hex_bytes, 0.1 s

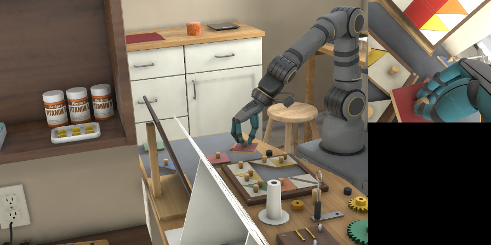R 137 500 1145, -1 100 1, -98 -1 -19, 5, tips 13 29 104, 20 47 106, 5 47 106. Base. Camera 568, -2 35 93, 100 7 0

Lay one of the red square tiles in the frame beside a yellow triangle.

92377C7FB8047F76B7FFF800800800800800800800800800800800800
